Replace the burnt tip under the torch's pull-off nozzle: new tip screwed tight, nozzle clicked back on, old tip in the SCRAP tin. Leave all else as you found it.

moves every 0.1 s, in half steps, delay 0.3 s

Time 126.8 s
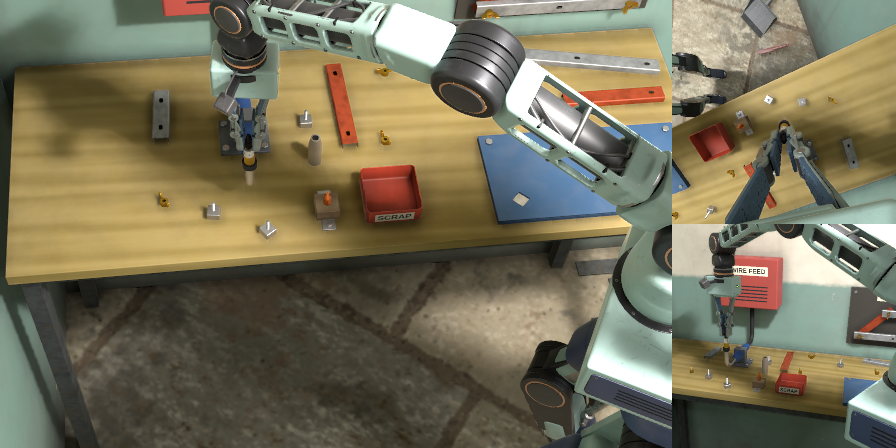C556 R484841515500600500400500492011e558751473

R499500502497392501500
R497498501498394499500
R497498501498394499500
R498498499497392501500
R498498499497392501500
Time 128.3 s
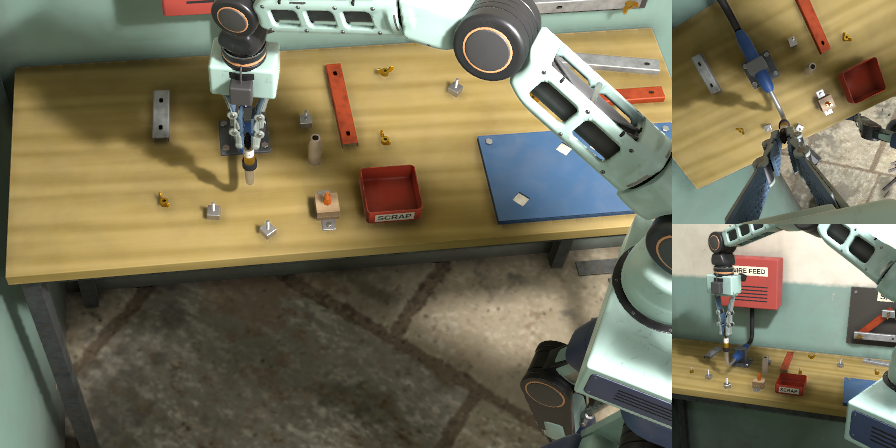C556 R484840516500600500600500502011e565751487

R501500498500490500500
R500500500
hold
hold
R500494500
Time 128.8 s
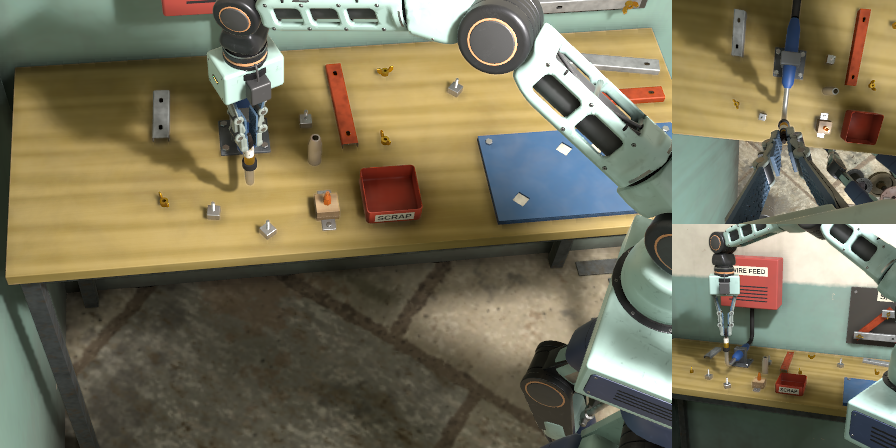C556 R484840516500600500587500549011e566751490

R500488500
R506476500
R515468501
R539482502
R565504507498500499500
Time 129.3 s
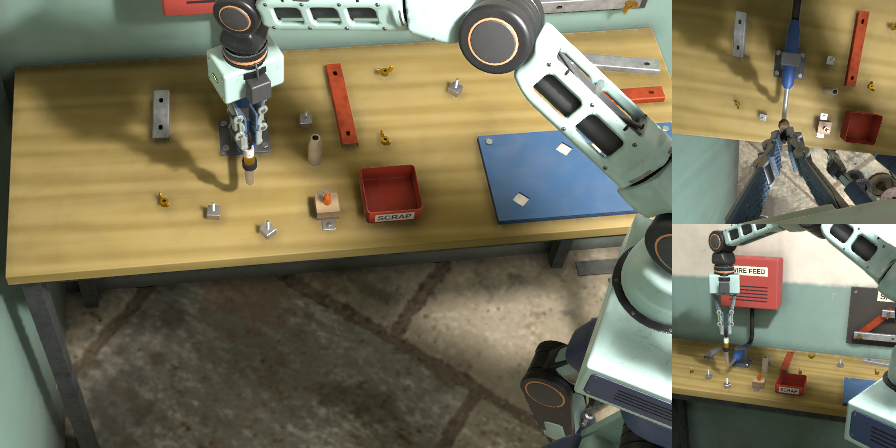C556 R484839516500600500588500548011e566751489

R585518509
R594526508
R597530505
R597530507
R597528507
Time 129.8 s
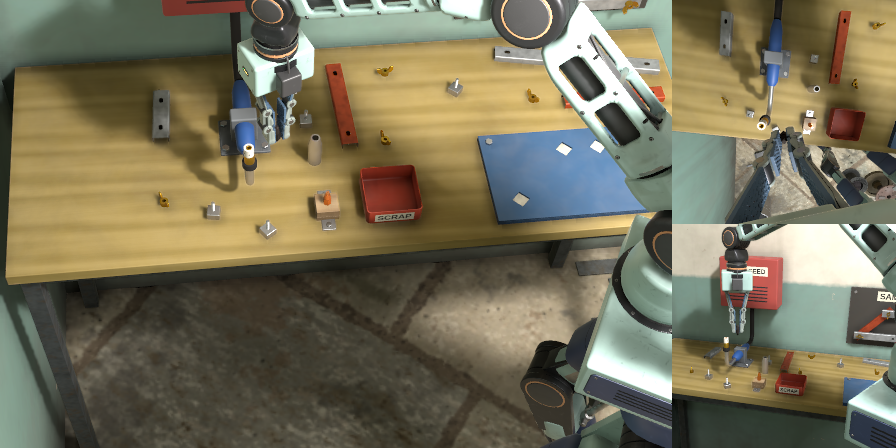C556 R497837517499600500588500548011e576739491

R595530506
R593534505
R590540507
R576554506
R559568505
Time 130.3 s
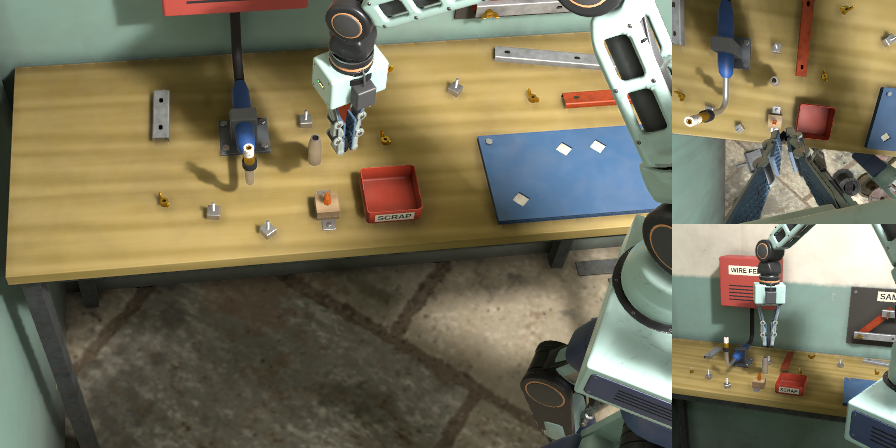C556 R524845519499600500587501549011e592727492

R537568504e487518515
R515556501
R503538499
R500520500
hold
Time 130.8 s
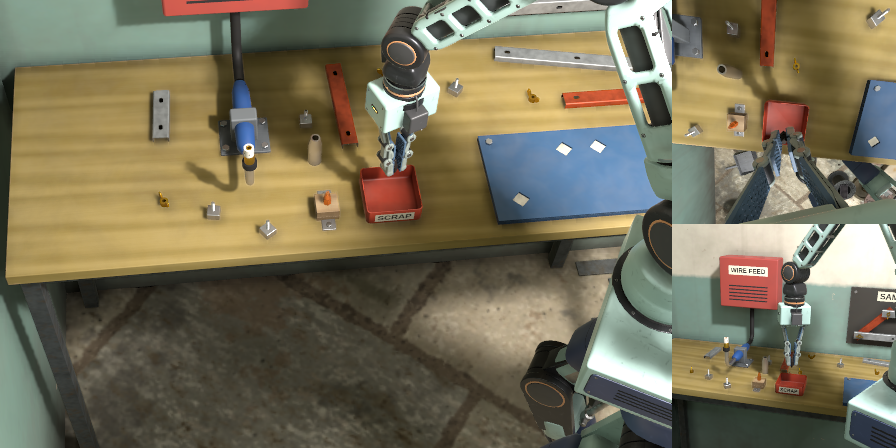C556 R543861521500600499587500549011e596727495

hold
hold
R500504500
R500512500
R500528500
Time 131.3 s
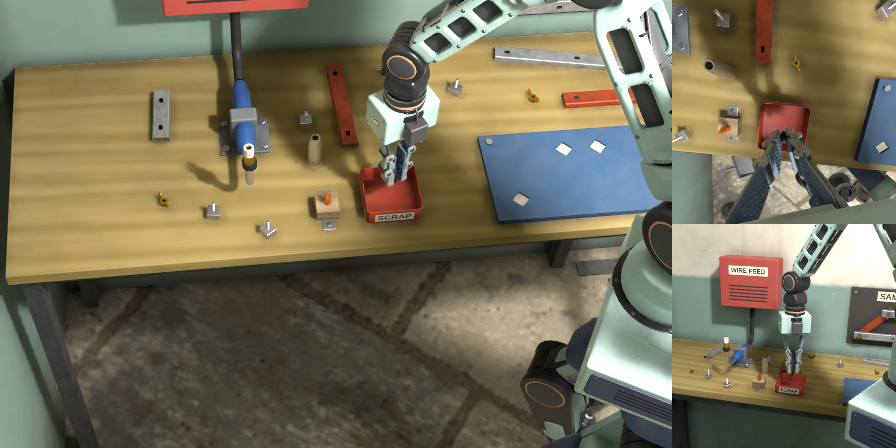C556 R543866520500600500587500549011e594730497

R500542500
R500542500
R500532500
R503520499
R500510500502500501517
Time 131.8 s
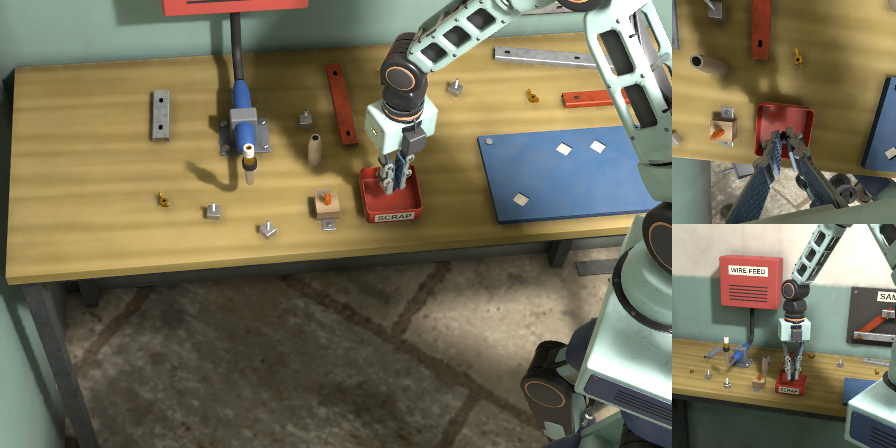C556 R543874520500600499587500549011e591733499

R500504500
hold
hold
hold
hold
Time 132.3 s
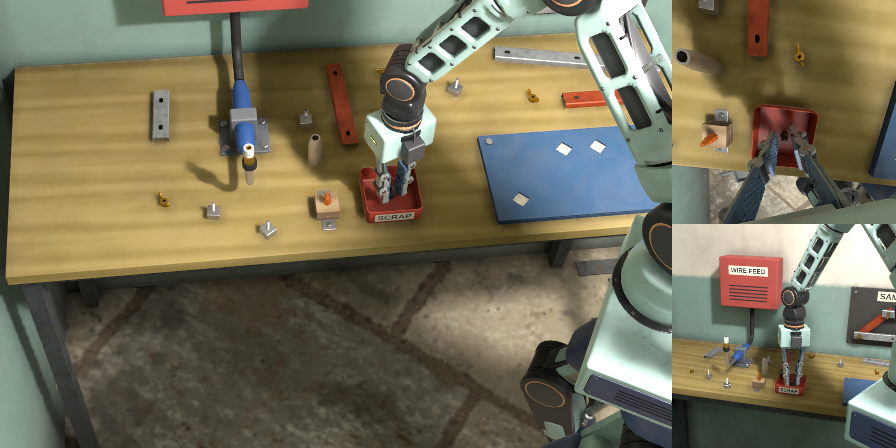C556 R543877520500600500587500549028e589736500

R500494500
R500482500
R496458499
R486440498500502500500
R461442491500514500500
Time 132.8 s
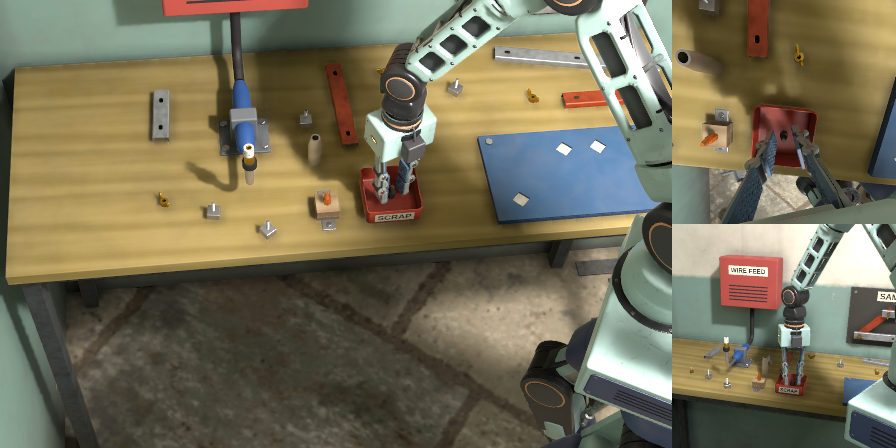C556 R543876520500600500587500549028e589736500

R434458484498528499500
R412478480498534499500
R406492478500534500500
R418500481500530500500
R435500485500524500500
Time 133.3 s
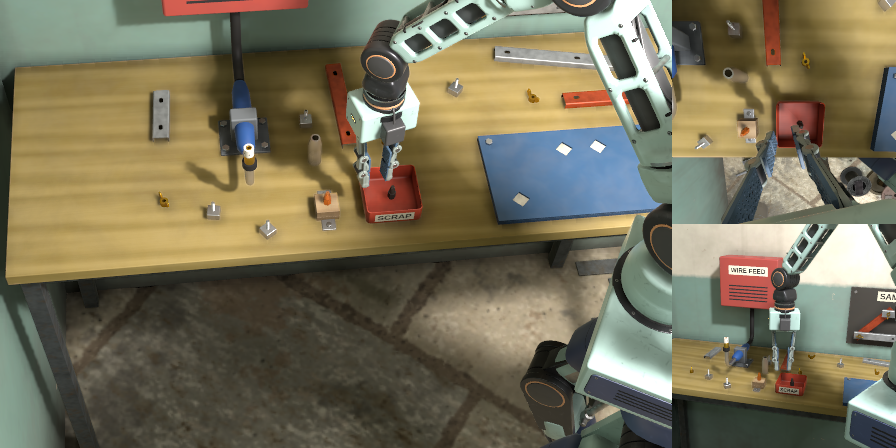C556 R532863518500600500593500536028e590731495

R459500491502516501500
R478500495502508501500
hold
hold
hold
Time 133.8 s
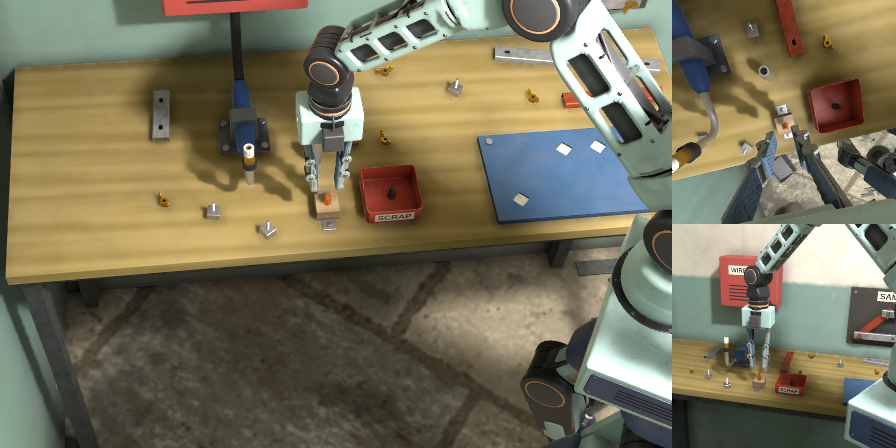C556 R515863514500600500599500514028e578737490

R504502501
R510508501
R510528501
R506546502
R502548501
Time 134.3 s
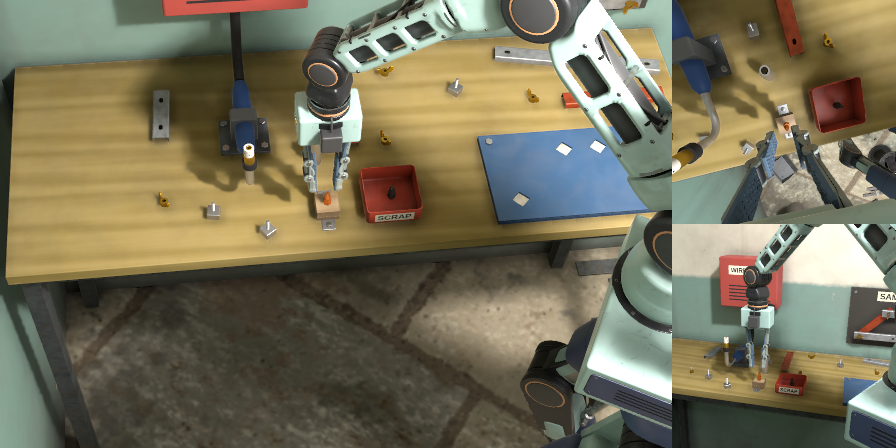C556 R515863514500600500599500513028e577738490

R500536500
R500524500
R500514500
hold
hold
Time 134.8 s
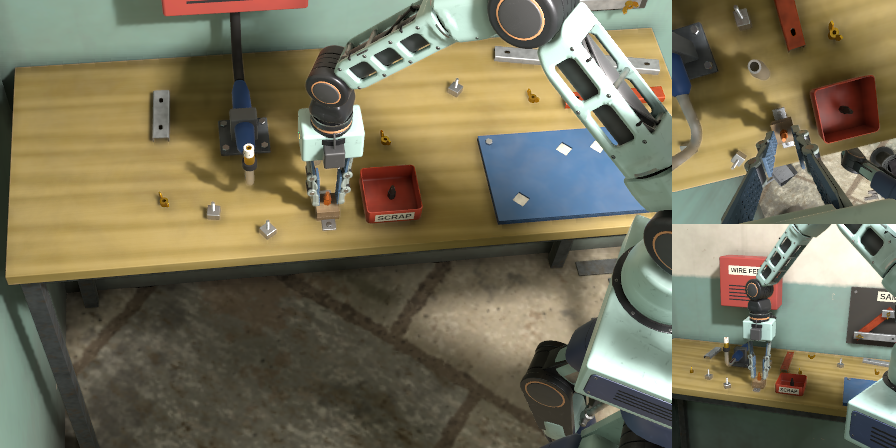C556 R516874514500600500599500513028e575742492

R500500500500500500472
hold
hold
hold
hold
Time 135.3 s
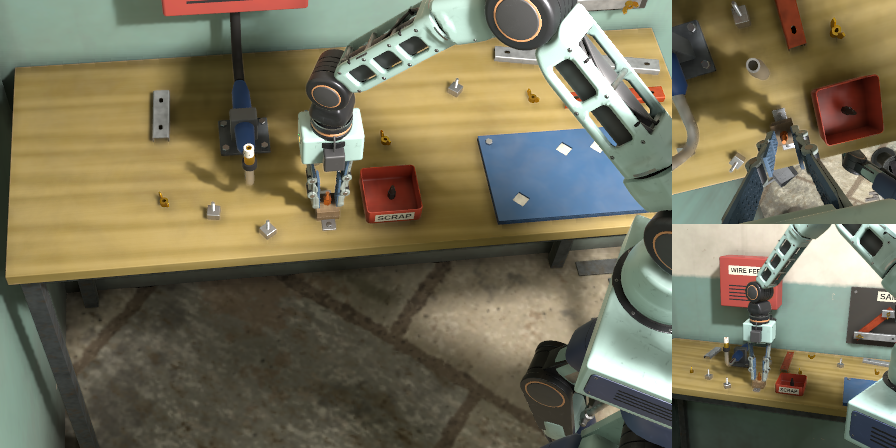C556 R516875514500600500599500513022e574743493

hold
hold
hold
hold
hold
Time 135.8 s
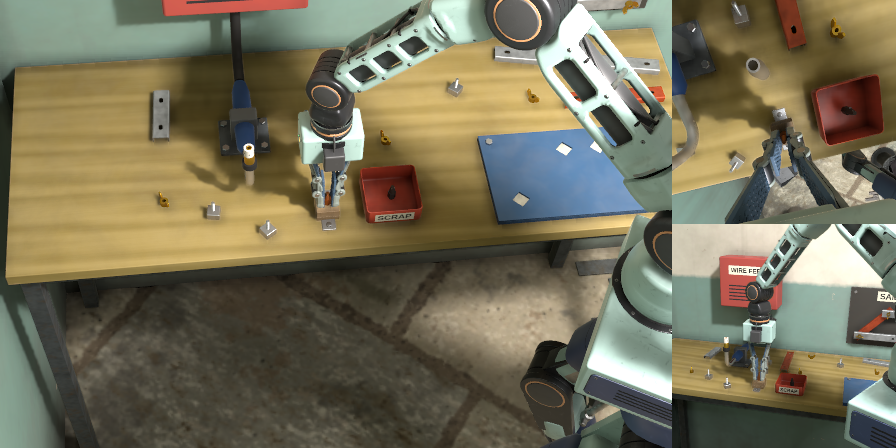C556 R516875514500600500599500513011e574743493

R500494500
R500486500
R500468500
R500448500500496500500
R500422500500490500500
R498404499498484499500
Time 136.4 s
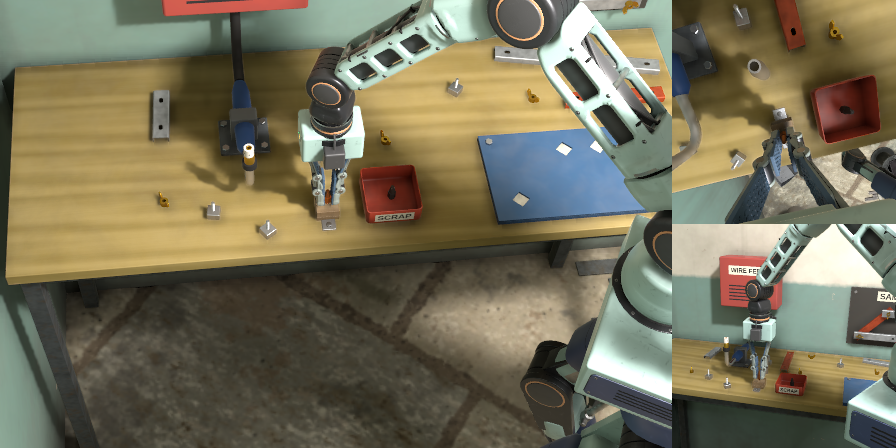C556 R516873514500600500599500513010e575743492

R489396501498480499500
R476400503500480500500
R452416505500480500500
R429436506498480499500
R408468505499480497500
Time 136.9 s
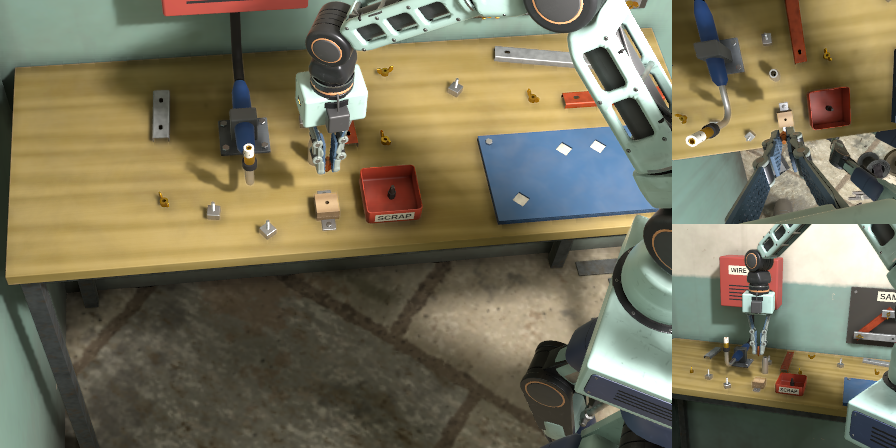C556 R514849514499600500597500526010e583732489

R399494507500480500500
R410506506502484501500
R429506504501488503500
R455504502501492503500
R478504503
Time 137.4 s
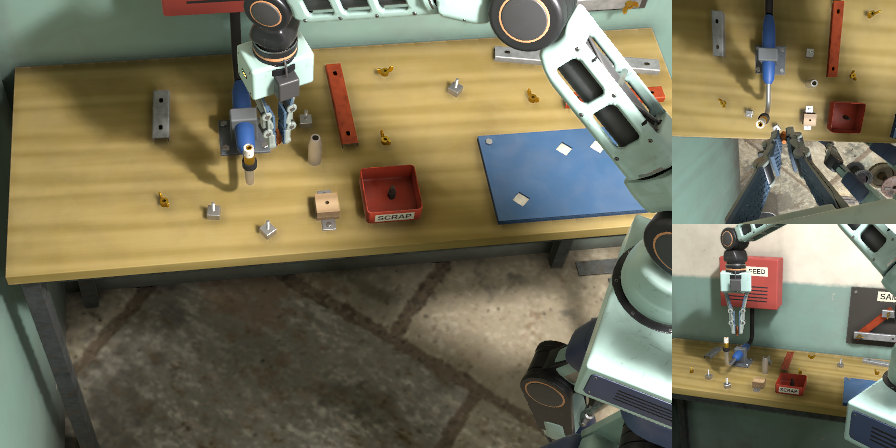C556 R493837515501600499590500544010e574741490

R491502501
hold
hold
R500500500500498500500
hold
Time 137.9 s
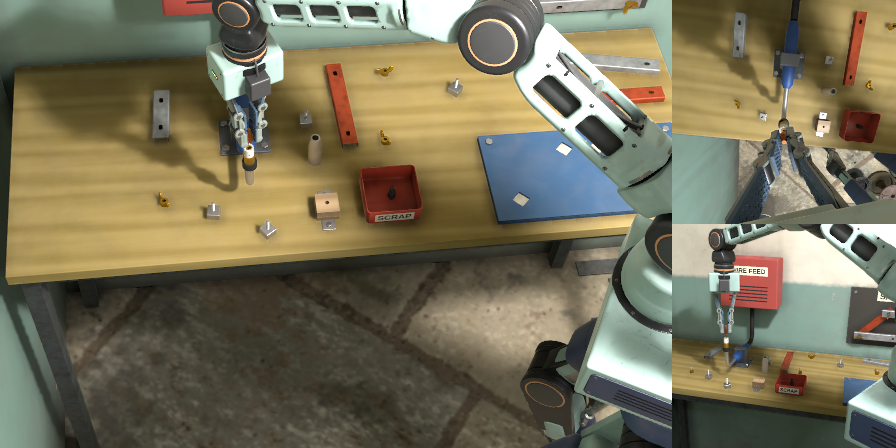C556 R484838516500600500588500548010e566751489

hold
R500504500
R500508500
R500512500
R500514500
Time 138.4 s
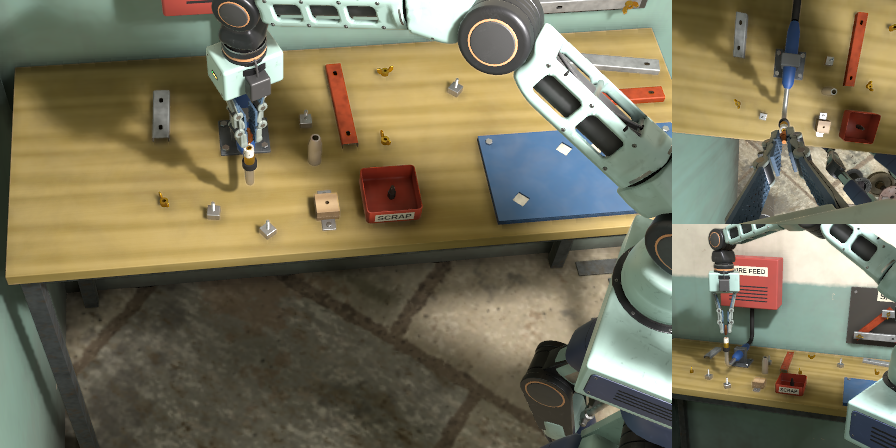C556 R484838516500600500587500549010e566751489

R500514500
R500510500
hold
hold
R500504500500524500500
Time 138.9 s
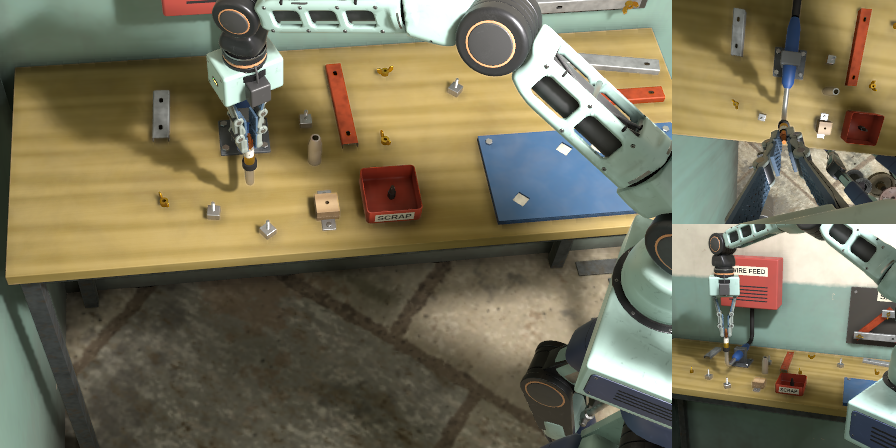C556 R484841516500600500587500549010e565752489

R500504500500550500500
R500506500500574500500
R500506500500596500500
R500506500501606498500
R500506500501608498500
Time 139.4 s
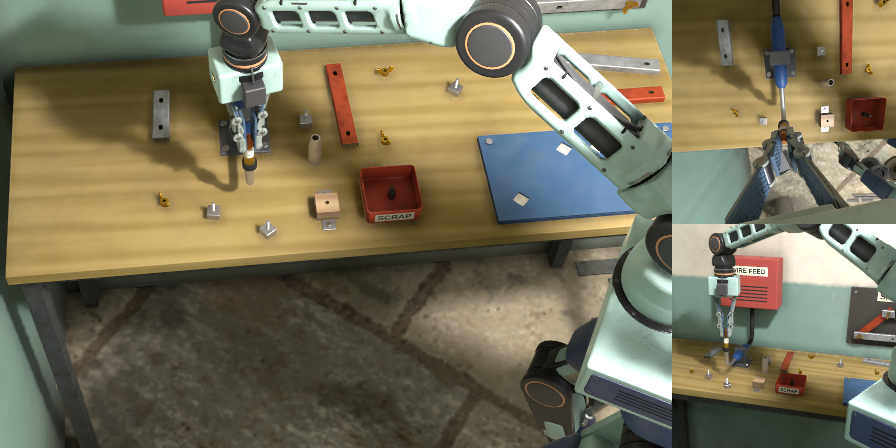C556 R484841516500600500597500525010e565752489

R500506500503608499500
R500506500501608498500
R500506500501606498500
R500506500501606498500
R500506500501606498500
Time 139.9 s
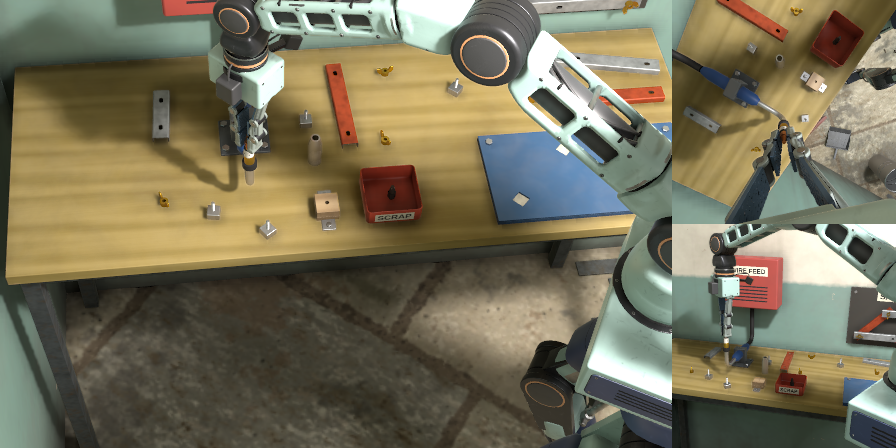C556 R484841516499600500574500433010e563750484

R500506500501608498500
R500506500501606496500
R500506500501608496500
R500504500501606498500
R500504500501606498500
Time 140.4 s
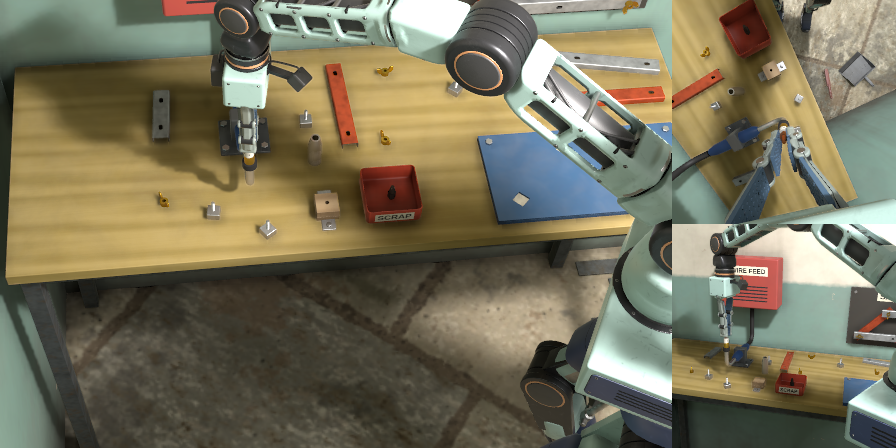C556 R484841516499600500483500401010e562749480

R500502500501606498500
R500502500501606498500
R500500500501606498500
R500498500501606498500e486510479
R500496500501606498500
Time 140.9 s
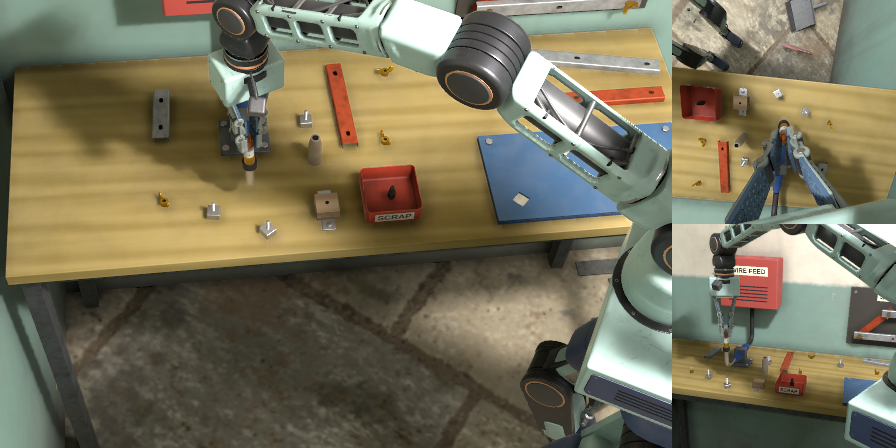C556 R484841516499600500408499461010e559750475

R497496501501604498500
R497494501500604500500
R497492501500606500500
R497492501501606498500
R497492501500600500500
